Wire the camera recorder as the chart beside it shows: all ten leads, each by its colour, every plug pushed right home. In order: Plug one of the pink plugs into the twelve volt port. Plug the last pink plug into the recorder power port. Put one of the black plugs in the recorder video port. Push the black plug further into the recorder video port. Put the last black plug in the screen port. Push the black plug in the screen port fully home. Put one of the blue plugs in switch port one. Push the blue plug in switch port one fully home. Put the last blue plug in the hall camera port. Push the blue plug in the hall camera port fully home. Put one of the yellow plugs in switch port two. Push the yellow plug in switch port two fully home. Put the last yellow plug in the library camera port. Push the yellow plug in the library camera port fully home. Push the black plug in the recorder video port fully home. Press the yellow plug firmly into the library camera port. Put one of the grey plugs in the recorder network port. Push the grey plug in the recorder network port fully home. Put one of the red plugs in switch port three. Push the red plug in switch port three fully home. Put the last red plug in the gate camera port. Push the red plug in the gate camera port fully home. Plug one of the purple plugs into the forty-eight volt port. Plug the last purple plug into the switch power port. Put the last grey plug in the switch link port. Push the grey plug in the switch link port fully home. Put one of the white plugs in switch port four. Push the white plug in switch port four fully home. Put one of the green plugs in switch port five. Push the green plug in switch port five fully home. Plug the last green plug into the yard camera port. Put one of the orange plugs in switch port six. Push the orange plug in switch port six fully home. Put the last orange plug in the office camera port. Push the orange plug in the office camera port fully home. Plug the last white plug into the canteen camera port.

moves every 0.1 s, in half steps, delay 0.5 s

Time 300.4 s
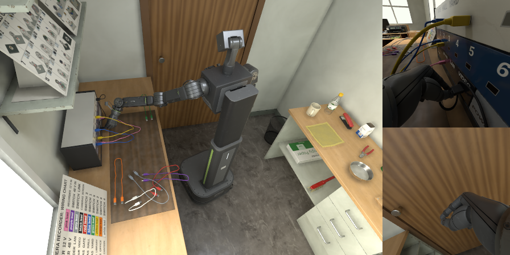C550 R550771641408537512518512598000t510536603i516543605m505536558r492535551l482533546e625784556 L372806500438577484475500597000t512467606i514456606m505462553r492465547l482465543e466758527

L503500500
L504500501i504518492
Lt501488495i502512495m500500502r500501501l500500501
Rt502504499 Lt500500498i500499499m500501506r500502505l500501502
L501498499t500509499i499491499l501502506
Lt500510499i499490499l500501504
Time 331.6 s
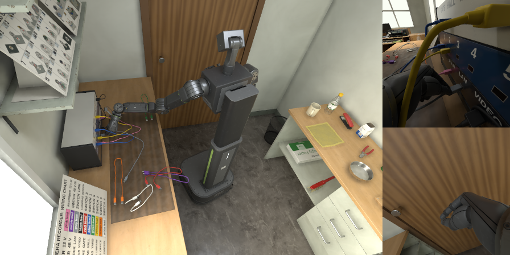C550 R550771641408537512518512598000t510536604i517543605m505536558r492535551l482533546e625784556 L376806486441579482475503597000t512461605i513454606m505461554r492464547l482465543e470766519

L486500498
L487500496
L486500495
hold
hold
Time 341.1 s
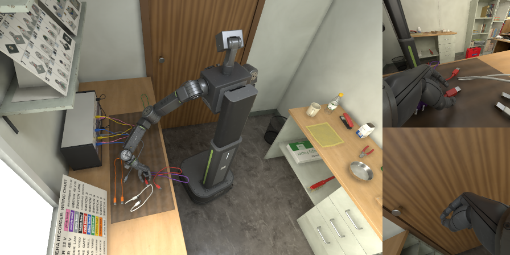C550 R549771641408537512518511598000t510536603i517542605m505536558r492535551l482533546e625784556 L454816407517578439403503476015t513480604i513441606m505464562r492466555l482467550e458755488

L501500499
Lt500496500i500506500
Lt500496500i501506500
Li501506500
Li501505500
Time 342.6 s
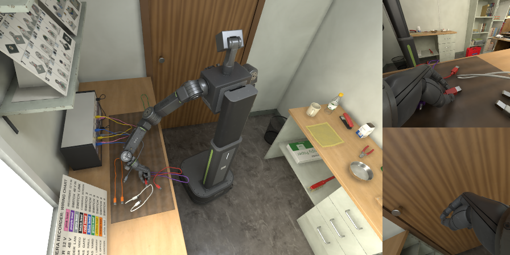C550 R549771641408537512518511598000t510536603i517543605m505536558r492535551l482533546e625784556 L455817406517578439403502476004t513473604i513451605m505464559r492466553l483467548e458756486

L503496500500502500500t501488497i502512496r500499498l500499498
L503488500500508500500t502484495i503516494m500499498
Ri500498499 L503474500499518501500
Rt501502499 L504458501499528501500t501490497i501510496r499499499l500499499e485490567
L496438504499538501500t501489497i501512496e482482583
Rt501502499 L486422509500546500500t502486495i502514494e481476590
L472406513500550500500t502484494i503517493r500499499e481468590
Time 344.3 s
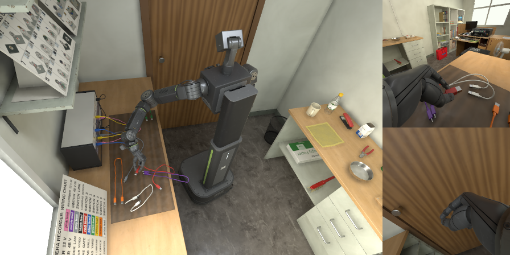C550 R549771641408537512518511598000t510536603i517543605m505536558r492535551l482533546e625785556 L442786412480578441406501533002t513472604i513451605m506462553r492464547l482465543e452743518

L426460621500540500500
L430466623500540500500e551472584
L436472625500540503500
Rt502503499 L444482628500542503500
L453490630500542503500
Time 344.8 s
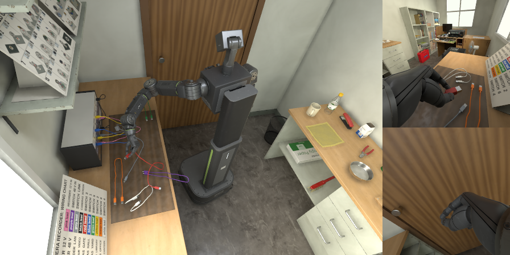C550 R549771641408537512518511598000t510536603i517543605m505536558r492535551l482533546e625785556 L427773431462577449420501560002t513472604i513451605m506462553r492464547l482465543e457735538

L460498631501542501500e570484566
L464504629500542500500e568474562
L466508628500542500500t503481493i504520491e560452556
L466512625500540500500t501488496i502513495m500500499e546434547
L463520610501536501500t501491497i502510496e532436534
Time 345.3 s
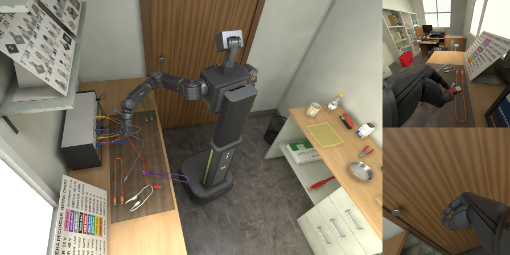C550 R549771641408537512518511598000t510536603i517543605m505536558r492535551l482533546e625785556 L414768454451577460438501578002t513472604i513451605m506462553r492464547l482465543e466731551

L459534587501530501500t501488496i502513495e512454516
L456550555501522501500t501490497i502511496e487478496
L453564525e469502480
L452568497t501487496i502513495e454518467
L449562476t502485495i503515494e448528459
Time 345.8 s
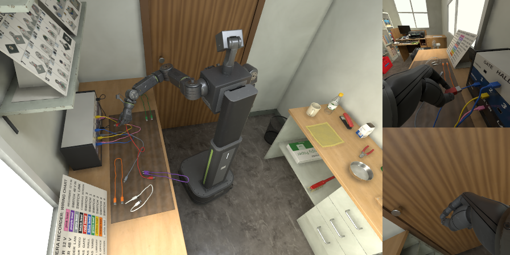C550 R549771641408537512518511598000t510537603i517543605m505536558r492535551l482533546e625784556 L405769483441577477465501594003t513472604i513451605m506462553r492464547l482465543e480722564

L450552463t502482494i503518493
L452540454t503480492i504520491
Rt501502499 L455530451t503478491i504522489
L462522450t503477490i505523488
L468516455
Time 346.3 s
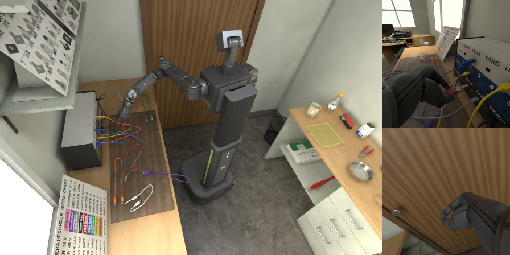C550 R549771641408537512518511598000t510537603i517543605m505536558r492535551l482533546e625784556 L397779492438577484476500597004t513473604i513451605m506462552r492464547l482465543e476721562

L477510463i505522489
L486506477
L494502486t501483494i503518493
Lt500490497i502512496
hold
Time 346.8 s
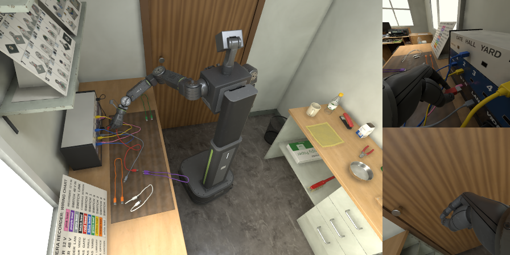C550 R549771641408537512518511598000t510536603i517543605m505536558r492535551l482533546e625785556 L386788483438577485476500597003t513472604i513452605m506462552r492464547l482465543e465728551

Lt502489497i498513495
hold
hold
hold
L497496497504496501500
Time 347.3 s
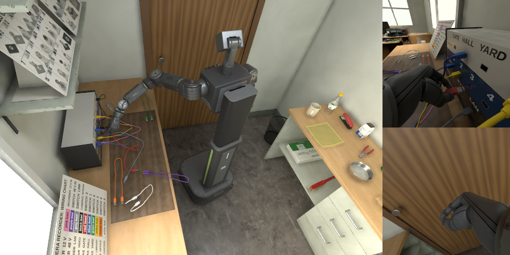C550 R549771641408537512518511598000t510536603i517543605m505536558r492535551l482533546e625785556 L383789479438577485476500597003t512472604i516451606m506462552r492464547l482465543e463730548

L488496495507492501500
Rt501503500 L481496491511490502500e478490477
L477496490511490502500e476492473
L480496490510492501500e479492476
Rt502503499 L485496492e488498484
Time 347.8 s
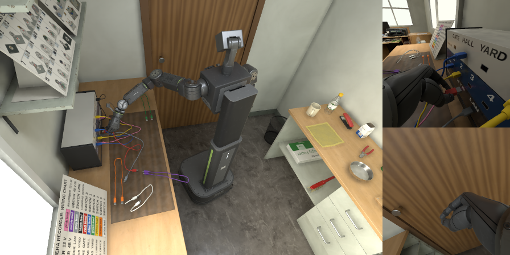C550 R549771641408537512518511598000t510536603i517543605m505536558r492535551l482533546e625785556 L383789479438577485476500597004t512473604i513451605m506462552r492464547l482465543e463730548

Lt502485495i503515494e492500490
Lt501488496i502513495
hold
L503498500
hold
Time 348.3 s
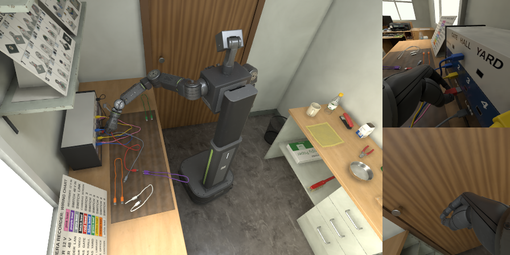C550 R549771641408537512518511598000t510537603i517543605m505536558r492535551l482533546e625784556 L379789478438577486470493595004t512473604i513451605m506462552r492464547l482465543e459728544

hold
hold
L499498499500504500500
L496498496499506499500
L493498496499506499500
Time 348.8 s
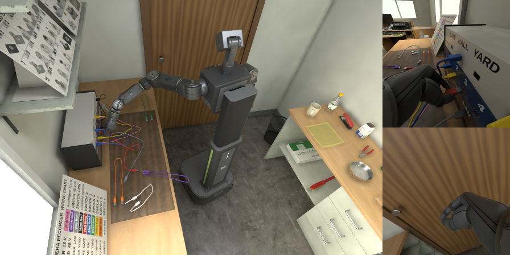C550 R549771641408537512518511598000t510537603i517543605m505536558r492535551l482533546e625784556 L378789477438577486470493595004t512473604i513451605m506462552r492464547l482465543e458728543

L493498496
L494498497
L494498497
L494498497
L494498497
hold
Lt503486495i503515494
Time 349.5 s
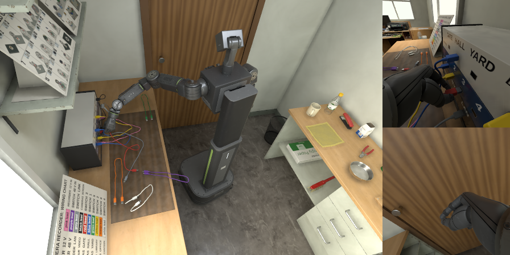C550 R549771641408537512518511598000t510537603i517543605m505536558r492535551l482533546e625784556 L377789477438578487472494596004t512473604i513451605m506462552r492464547l482465543e458728542

L499500499t503483494i503518493
Lt504481493i504520491
Lt503479492i502522490
Rt501502499 Lt503477491i502525488
Lt504476490i505525487
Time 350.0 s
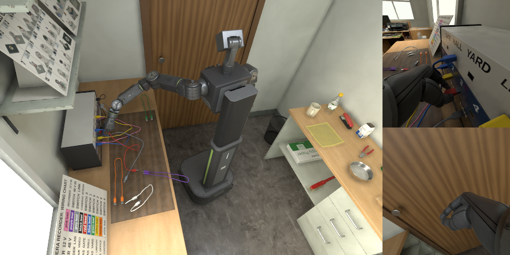C550 R550771641408537512518511598000t510537603i517543605m505536558r492535551l482533546e625784556 L376789477438578487472494596003t511473604i513451605m506462552r492464547l482465543e457729542

Lt504476490i504526487
hold
hold
L496502499t506469484i507532481
L491502498t506467483i507533480
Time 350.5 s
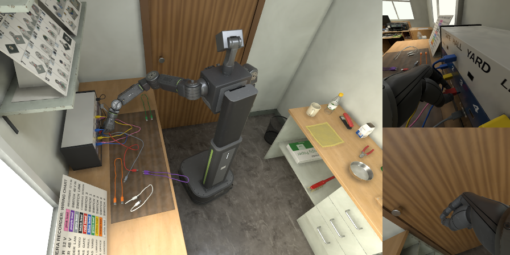C550 R549771641408537512518511598000t510537603i517543605m505536558r492535551l482533546e625784556 L376789477438578487472494596002t511472604i514451606m506462552r492464547l482465543e457729542

L489504498
L484504499t506467483i507534479
hold
hold
hold
hold
